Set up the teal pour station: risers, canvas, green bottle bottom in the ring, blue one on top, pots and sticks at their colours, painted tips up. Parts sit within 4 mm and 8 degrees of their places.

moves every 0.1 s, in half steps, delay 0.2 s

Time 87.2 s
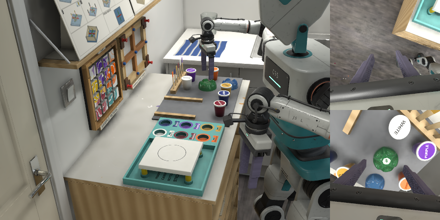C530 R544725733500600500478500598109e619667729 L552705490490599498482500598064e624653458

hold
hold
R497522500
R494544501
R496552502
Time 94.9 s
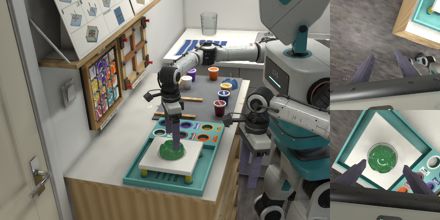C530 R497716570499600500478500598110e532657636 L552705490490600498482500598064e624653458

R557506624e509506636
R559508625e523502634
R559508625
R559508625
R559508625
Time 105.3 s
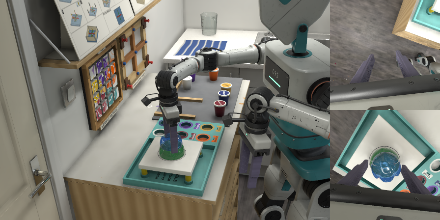C530 R495721565500600500478500597098e534663629 L552705490490600498482500598064e624653458

R500462500
R500454500
R499458502
R498464503
R498474506
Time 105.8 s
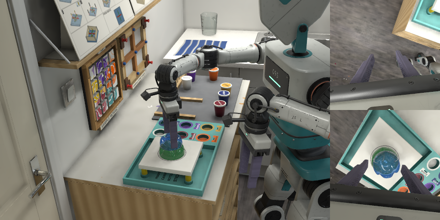C530 R495714565500600500478500597098e534659628 L552705490490600498482500598064e624653458

hold
hold
hold
R499502502
hold
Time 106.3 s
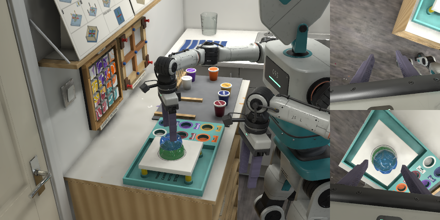C530 R494708566500600500478500597098e535656628 L552705490490600498482500598064e624653458

R499502502
hold
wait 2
R500522503
R501542506e493516517
R499550504
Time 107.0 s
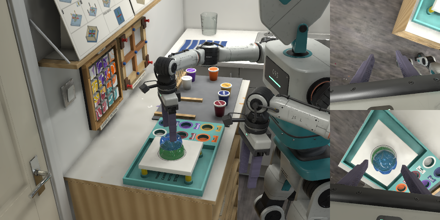C530 R494709566500600500478500597098e534657628 L552705490490600498482500598064e624653458

R499546502
R500534500
R500518500
hold
hold
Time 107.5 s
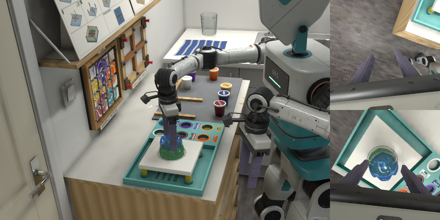C530 R494720567500600500478500597098e533662631 L552705490490600498482500598064e624653458

R500500500500500500497
hold
hold
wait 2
R500498500500500500497
hold
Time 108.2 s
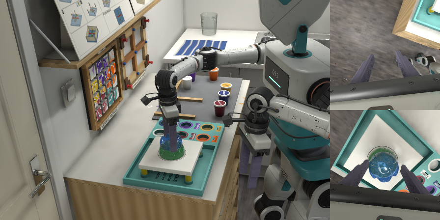C530 R494721567500600500478500597095e533662631 L552705490490600498482500598064e624653458

R500500500500500500497
hold
R500500500500500500497
hold
R500500500500500500497
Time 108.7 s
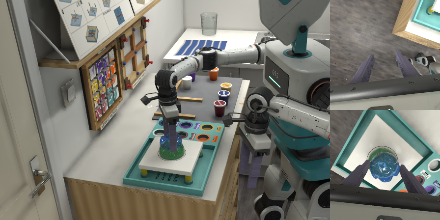C530 R494721567500600500478500597089e533662631 L552705490490600498482500598064e624653458

hold
R500500500500500500497
hold
R500500500500500500497
hold
R500500500500500500497
R500498500
R500486500500500500497
R501474498
R502482494500500500497
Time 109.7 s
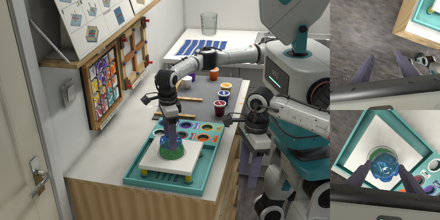C530 R494720567500600500478500597082e533662631 L552705490490600498482500598064e624653458

R502498490
R501506491
R501506496500500500497
hold
hold
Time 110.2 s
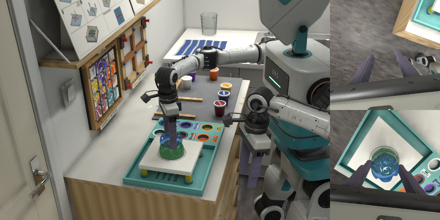C530 R494718565500600500478500597081e534661629 L552705490490600498482500598064e624653458

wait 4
R501500498
hold
hold
hold
R500498500508500503500
R499498502517500504500
R500498500517500504500
R500500500515500503500
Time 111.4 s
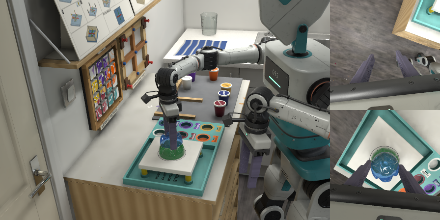C530 R495718565499600502478498597081e534661627 L552705490490600498482500598064e624653458

R499500502510500502500
hold
R500500500502500501500
hold
hold
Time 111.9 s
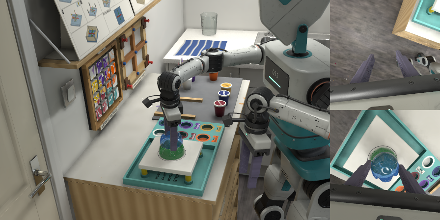C530 R494718565497599513478486597081e538659619 L552705490490600498482500598064e624653458

hold
R497506500
R497510500
R500512500
R500508500
R500504500
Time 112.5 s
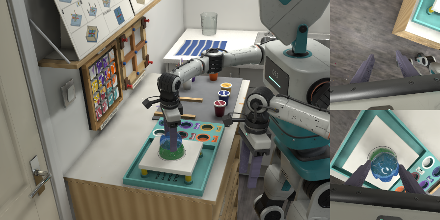C530 R494719565497599514478486597081e538660618 L552705490490600498482500598064e624653458

R500502500500500500517
hold
hold
hold
hold
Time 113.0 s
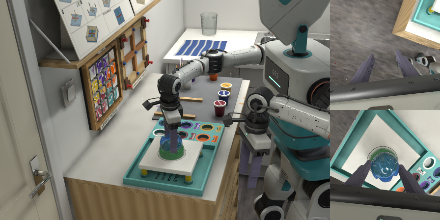C530 R494720565497599514478486596081e538661618 L552705490490600498482500598064e624653458

hold
hold
hold
hold
hold
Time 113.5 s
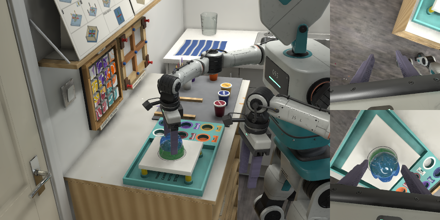C530 R494720565497599514478486596098e538661618 L552705490490600498482500598064e624653458

hold
R500476500
R502450501
R505426511
R507418525500500500471
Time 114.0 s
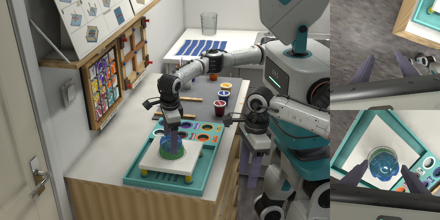C530 R494718565497599514478486596098e538660618 L552705490490600498482500598064e624653458

R513442548497500500500e475468570
R519476570e467476609
R523494585e474476616
R530504600498500499500e483478628
R539510615e494490645
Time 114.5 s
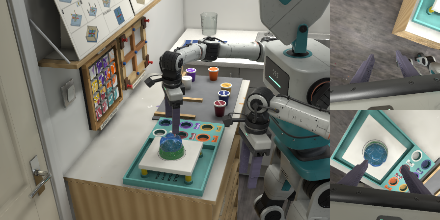C530 R496703573496599512478487597098e534651632 L552705490490599498482500598064e624653458

R542514625498500499500e504504644
R541516626497500498500e515514638
R539518625e527520632
R539516625498502499500e541518626
R539516625
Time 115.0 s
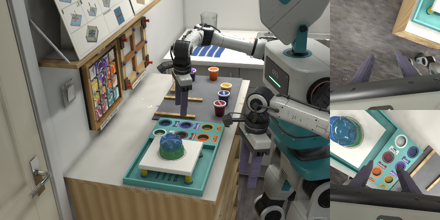C530 R506704602494599510478489597069e534649670 L552705490490600498482500598064e624653458

R539516625498500499500
R539516625498500499500
R539516625498500499500
R539516625498500499500
R539516625498500499500
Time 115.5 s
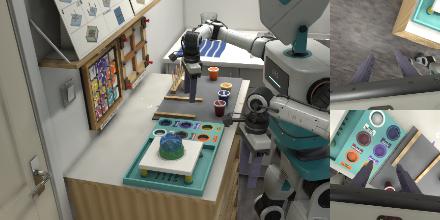C530 R517708640493600507478492597069e550655703 L552705490490600498482500598064e624653458

R537514624498500499500
R537514624499500502500
R538514623499500502500
R538514623
R537514624498500499500
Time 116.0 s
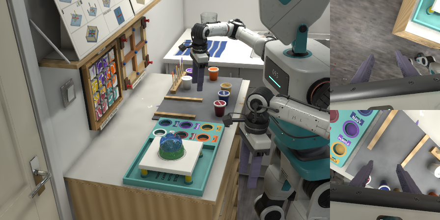C530 R527712674492600504478495597069e581664726 L552705490490600498482500598064e624653458

R537514624e605522508
R539514625499500502500e592524498
R537514624499500502500e582522494
R537514624
R538514623500500500500
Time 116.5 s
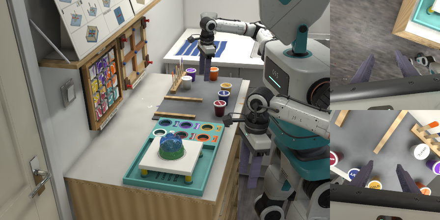C530 R537716704492600501478497597069e612670730 L552705490490600498482500598064e624653458

R537512621499500502500
R536514623499500502500e526506494
R532514611e512508496
R526514594500500500500
R519516567
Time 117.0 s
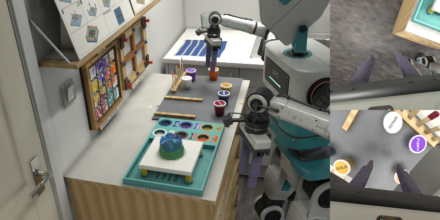C530 R549720741491600498478500598069e626673728 L552705490490600498482500598064e624654458

R511520540
R503514520
R499508509
R499504502500500500500
R498500499
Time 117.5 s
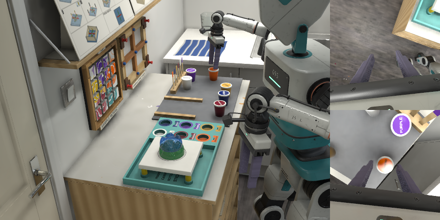C530 R554724758491600498478500597069e627673728 L552705490490599498482500598064e624653458

hold
hold
R498514499
R498526499
R500530500
R500530500
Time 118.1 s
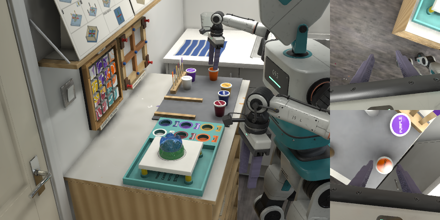C530 R553726758491600498478500597069e626673728 L552705490490600498482500598064e624653458

R501522498
R500514500500500500495
R500506500
R500502500
R500500500502500501495
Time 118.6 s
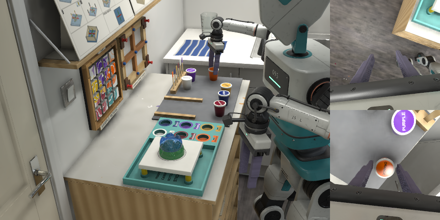C530 R553733758491600498478500597069e627673727 L552705490490600498482500598064e624653458

hold
R500500500500500500495
hold
R500500500500500500495
hold
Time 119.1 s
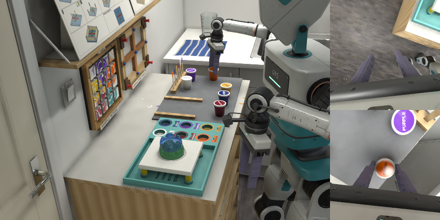C530 R553733758490600498478500597057e628674727 L552705490490600498482500598064e624653458

hold
R500498497
R499484484
R494470467e504506498
R489468436
R482472407
R480476386
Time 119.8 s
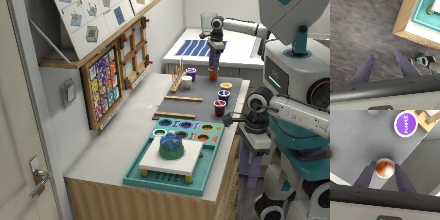C530 R553730754490600498478500597056e628674727 L552705490490599498482500598064e624653458

R480478376e493502503
R479478373e477506506
R478476372
R478476372
R478478372
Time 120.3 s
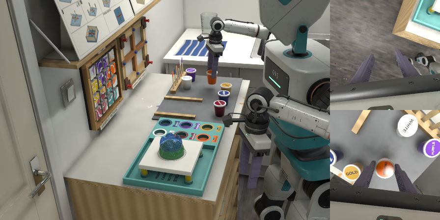C530 R548723724490600499478499598056e627674727 L552705490490600498482500598064e624653458

R478478372e423490512
R478478372
R478476372
R476478371
R477484369
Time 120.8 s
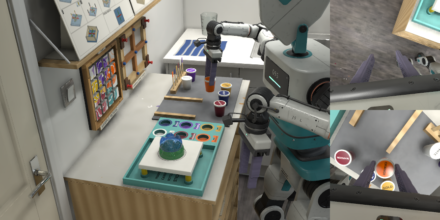C530 R542717689490600499478499598056e609670730 L552705490490600498482500598064e624653458

R477492369
R477500369e367464446
R476510368
R476518371
R476524371
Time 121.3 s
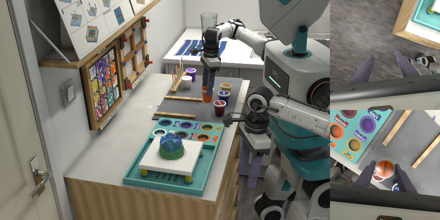C530 R537714658490600499478499598056e573662722 L552705490490599498482500598064e624653458

R476526371
R478526372
R481526384e432496398
R483524402
R487524432
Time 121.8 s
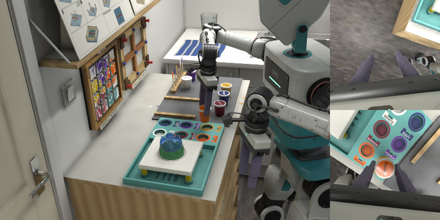C530 R530720620491600499478499598056e543658696 L552705490490600498482500598064e624653458

R492524460
R494516481
R499508492
hold
hold
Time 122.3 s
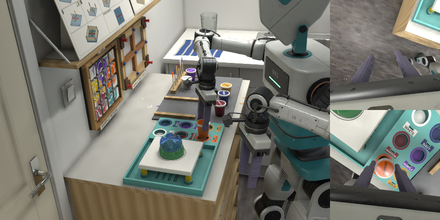C530 R527726604490600498478499598056e535659681 L552705490490600498482500598064e624653458

hold
R497502500
R497508500
R500520500
R500530500
R500524500
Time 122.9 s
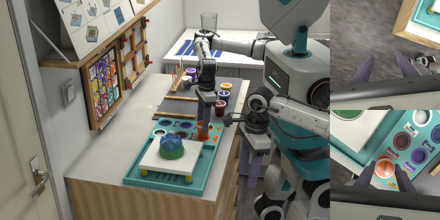C530 R527727604490600498478500598056e535660680 L552705490490600498482500598064e624653458

R500512500500500500512
hold
hold
hold
hold
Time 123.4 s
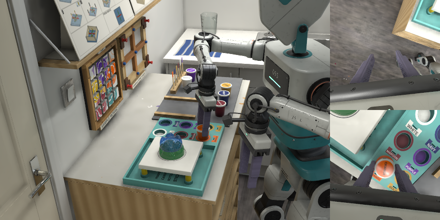C530 R527732604490600498478500598056e535662680 L552705490490599498482500598064e624653458

hold
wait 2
R500476500
R500454503500498500500
R504442512499486502500
R509444521499474502500
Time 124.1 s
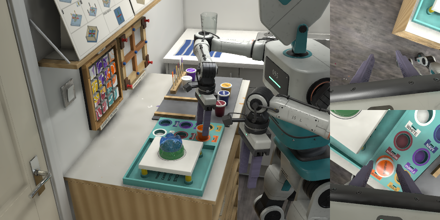C530 R527729604490599498478500597068e535662680 L552705490490600498482500598064e624653458

R513464534498462503500e524480546
R517488542498452503500e530494555
R519502545499448504500
R519504545498448503500
R519502545498450503500
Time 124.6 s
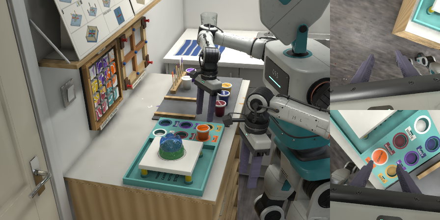C530 R530719612489599493447500585068e540657690 L552705490490600498482500598064e624653458

R519502545498450503500
R521502544498448503500
R521502544496448502500
R521502544496448502500
R519502545496448502500
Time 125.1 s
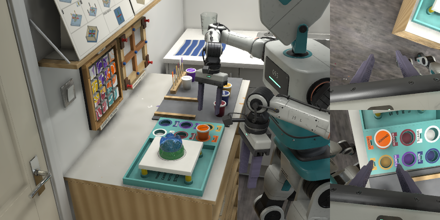C530 R536720624491598484413500550068e552661707 L552705490490600498482500598064e624653458

R522502545497448500500
R522502545496448499500
R522502545496448499500
R521502547496448499500
R521502547496448499500
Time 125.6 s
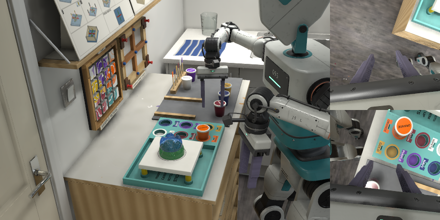C530 R542720637500597477400500503068e569665720 L552705490490600498482500598064e624653458

R521502547496448499500
R524502546496448499500
R524502546497448498500
R522504542498454499500
R516506536498462499500
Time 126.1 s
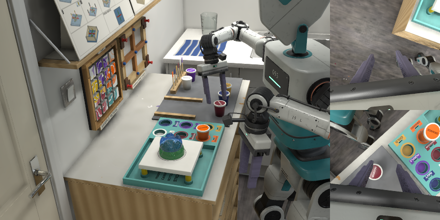C530 R547721648511596475408500460068e582666726 L552705490490600498482500598064e624653458

R512510525498472499500
R507516517498482499500
R503514510500490500500
R502506504
R500502500
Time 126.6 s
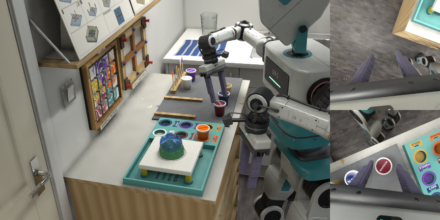C530 R551724657520595478426500433068e588667728 L552705490490600498482500598064e624653458

R500500500500500500500
hold
hold
R500514500
R503528500
R503534500
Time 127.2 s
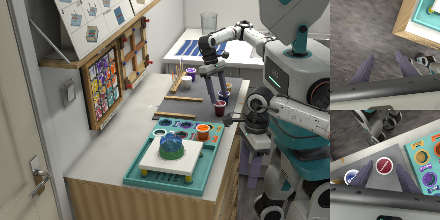C530 R551724657520596478427500432068e588667728 L552705490490600498482500598064e624653458

R500532500
R500524500
R500514500
hold
R500502500
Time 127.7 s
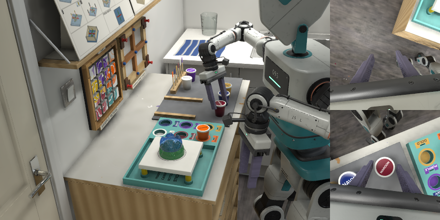C530 R552732657520595478427500432068e589667728 L552705490490600498482500598064e624653458

R500500500500500500495
hold
R500500500
hold
hold
R500500500500500500495
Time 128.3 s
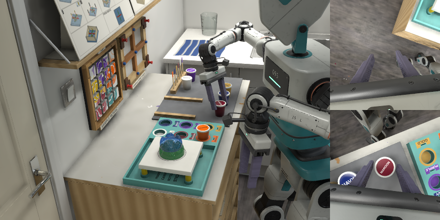C530 R552733657520596478427500432068e589667728 L552705490490600498482500598064e624653458

hold
R500500500500500500495
hold
R500500500500500500495
hold
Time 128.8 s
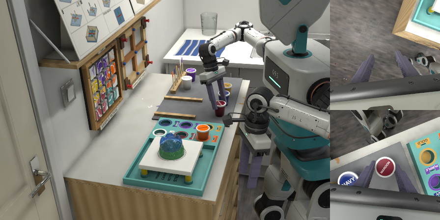C530 R552733657520596478427500432056e589667728 L552705490490600498482500598064e624653458

hold
R498498499
R491484489
R476468476
R453466455e422496475
R434470434e400492459 Le500498500
R424480424e394492445
R422486423
